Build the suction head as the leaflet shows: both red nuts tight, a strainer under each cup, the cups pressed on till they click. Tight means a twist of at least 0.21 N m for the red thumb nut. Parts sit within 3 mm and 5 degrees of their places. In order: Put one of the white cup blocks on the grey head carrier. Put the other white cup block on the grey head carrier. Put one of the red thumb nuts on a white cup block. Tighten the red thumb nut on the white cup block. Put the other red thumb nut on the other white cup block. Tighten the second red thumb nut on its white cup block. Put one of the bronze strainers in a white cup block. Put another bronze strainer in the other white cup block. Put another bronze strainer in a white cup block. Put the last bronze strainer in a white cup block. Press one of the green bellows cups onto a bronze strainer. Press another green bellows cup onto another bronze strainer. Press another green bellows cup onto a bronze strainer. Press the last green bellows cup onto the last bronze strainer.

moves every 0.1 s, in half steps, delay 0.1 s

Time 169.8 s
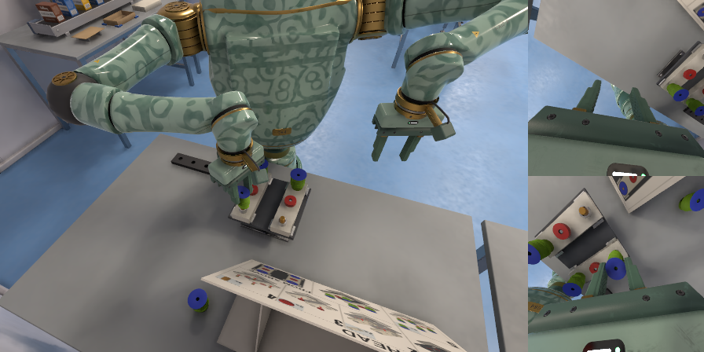C549 R484626343500600499432500427031e414568357 L568608355500600500400500501052e627541395

R500528500
R502526499
R500516500
hold
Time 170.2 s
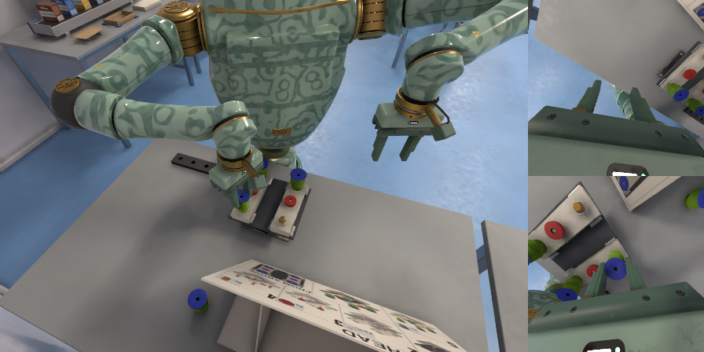C549 R484631343500600499432500427032e413571357 L568608355500600500400500501052e627541395

hold
hold
L500500500
hold
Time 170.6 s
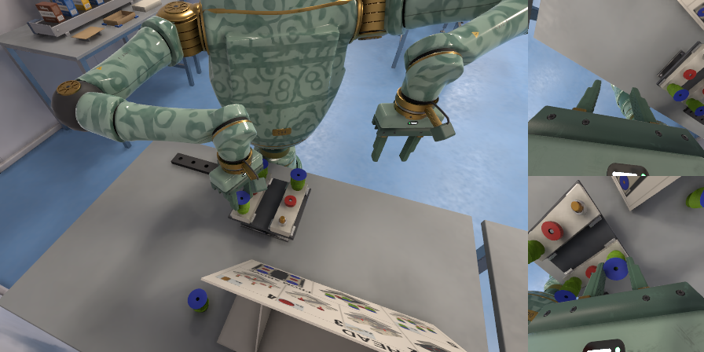C549 R484632343500600500432500427036e413572357 L568608355500600500400500501052e627541395

R499502503
R500510500
R500516500
R499520503
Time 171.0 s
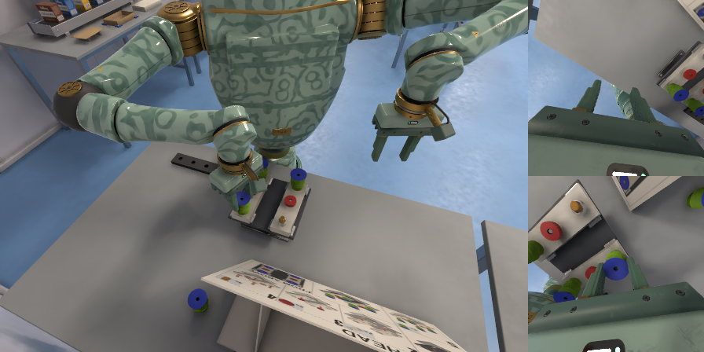C549 R484633343500600500432500427038e413573357 L568608355500600500400500501052e627541395

R499524503
hold
hold
R499508503
R499496503
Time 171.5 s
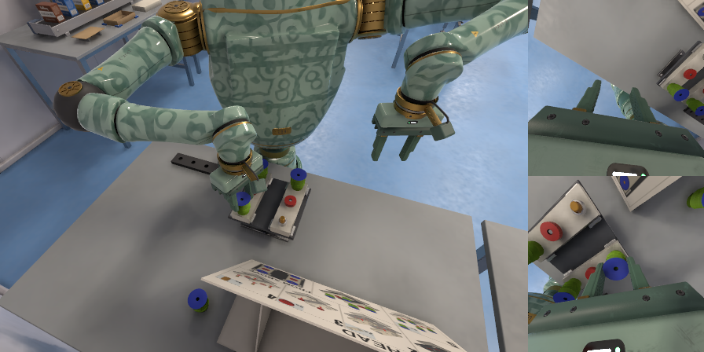C549 R484633343500600499432500427039e413573357 L568608355500600500400500501052e627541395

R499492503
hold
hold
hold
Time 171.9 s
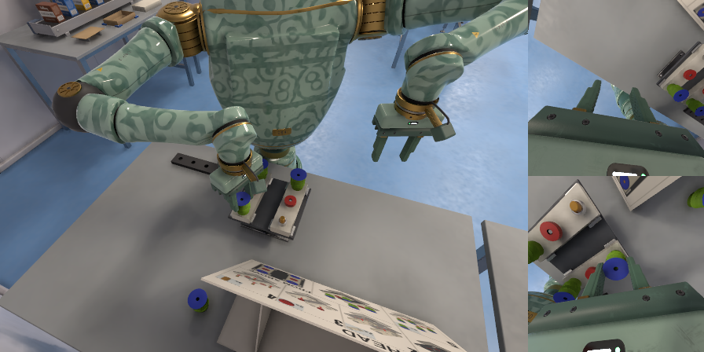C549 R484633343500600500432500427039e413573357 L568608355500600500400500501052e627541395

R499498503500500500500
hold
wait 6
R499498503500500500513
hold
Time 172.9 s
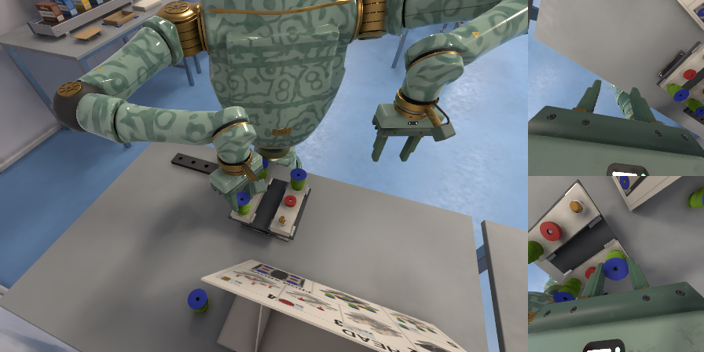C549 R484633343500600500432500427039e413573358 L568608355500600500400500501052e627541395

hold
R500484500
R500458500
R496450491
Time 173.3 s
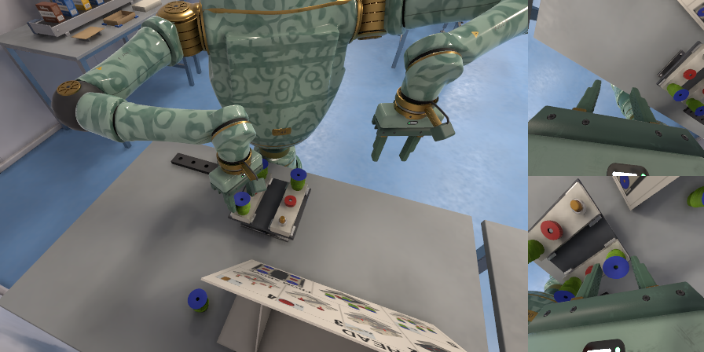C549 R484633344500600500432500427052e413572357 L568608355500600500400500501052e627541395

R487458475
R476476454501498502500
R466496432501496502500
R462512421500494500500
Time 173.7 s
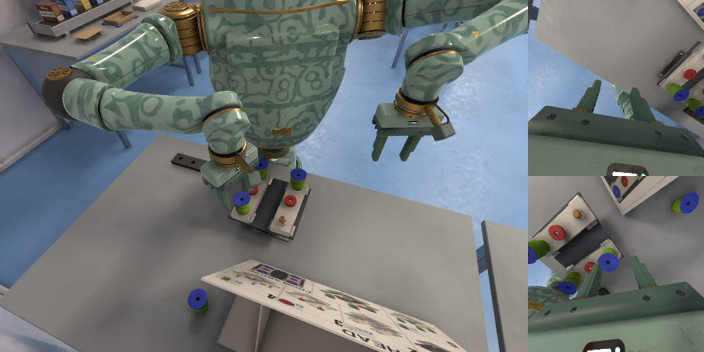C549 R481623338500600500432500426052e412566358 L568608355500600500400500501052e627541395

R459522420498492501500
R459532420498492501500
R460538421498492501500
R463540422497492499500
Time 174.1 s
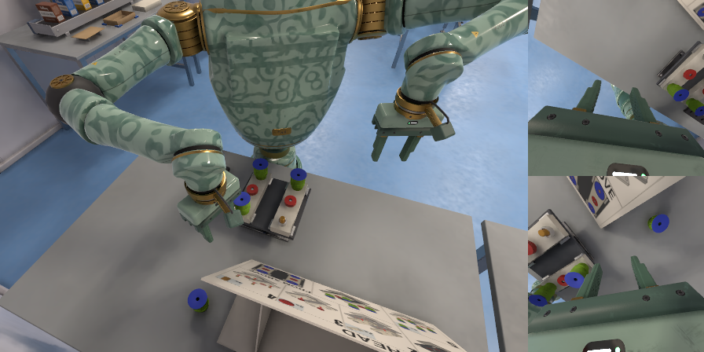C549 R473628320500600501437500423052e412571358 L568608355500600500400500501052e627541395

R463540422497492499500
R464542426498494501500
R468540435498496501500
R475538447
